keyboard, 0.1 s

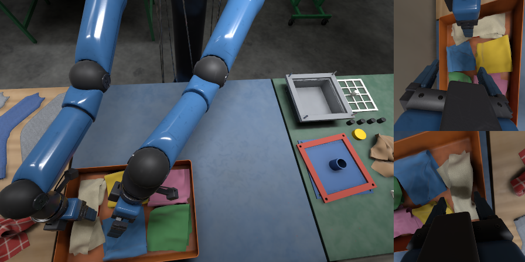R -323 616 -33, 1 98 -20, -100 0 -4, 68. L -168 521 -17, -43 82 -37, 8 44 89, 94. Base. Camera 704, 5 92 39, 100 -6 0

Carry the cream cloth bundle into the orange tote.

R> f4 w2 i1
